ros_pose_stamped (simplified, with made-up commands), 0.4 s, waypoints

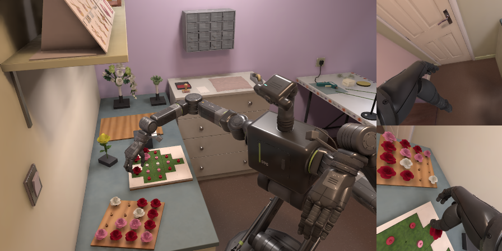R 456 -538 111, 0 -4 -100, 100 8 -1, 53, tips 15 13 125, 24 80 125, 6 81 125, -10 40 66, -22 39 60. L 454 330 420, 0 0 -100, -100 0 0, 96, tips 15 12 123, 21 -106 124, 4 -106 125, -13 -107 122, -28 -104 102. Base. Camera 1027 518 973, -58 -66 -48, -75 67 -3
right_pose: {position: {x: 0.4564, y: -0.5379, z: 0.1108}, orientation: {x: 0.677, y: 0.736, z: -0.015, w: 0.013}}
right_gripper: {position: 0.0528}
right_thumb: {thumb_x: 0.0153, thumb_y: 0.0129, thumb_z: 0.1247}
right_index: {index_x: 0.0242, index_y: 0.0801, index_z: 0.1255}
right_middle: {middle_x: 0.0063, middle_y: 0.0812, middle_z: 0.1249}
right_ring: {ring_x: -0.0098, ring_y: 0.0405, ring_z: 0.0664}
right_little: {little_x: -0.0217, little_y: 0.0389, little_z: 0.0600}
left_pose: {position: {x: 0.4536, y: 0.3296, z: 0.4199}, orientation: {x: -0.708, y: 0.707, z: 0.000, w: 0.001}}
left_gripper: {position: 0.0960}
left_thumb: {thumb_x: 0.0150, thumb_y: 0.0120, thumb_z: 0.1231}
left_index: {index_x: 0.0211, index_y: -0.1057, index_z: 0.1242}
left_middle: {middle_x: 0.0040, middle_y: -0.1062, middle_z: 0.1253}
left_ring: {ring_x: -0.0125, ring_y: -0.1069, ring_z: 0.1215}
left_little: {little_x: -0.0281, little_y: -0.1044, little_z: 0.1022}
base: {forward: 0.0000, left: 0.0000, turn_left: 0.000}

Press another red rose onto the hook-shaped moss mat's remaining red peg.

right_pose: {position: {x: 0.5283, y: -0.3952, z: 0.1009}, orientation: {x: 0.753, y: 0.658, z: -0.003, w: 0.001}}
right_gripper: {position: 0.0530}
right_thumb: {thumb_x: 0.0153, thumb_y: 0.0130, thumb_z: 0.1247}
right_index: {index_x: 0.0242, index_y: 0.0803, index_z: 0.1255}
right_middle: {middle_x: 0.0063, middle_y: 0.0813, middle_z: 0.1249}
right_ring: {ring_x: -0.0099, ring_y: 0.0406, ring_z: 0.0665}
right_little: {little_x: -0.0215, little_y: 0.0389, little_z: 0.0600}
left_pose: {position: {x: 0.4543, y: 0.3298, z: 0.4197}, orientation: {x: -0.708, y: 0.707, z: 0.000, w: 0.000}}
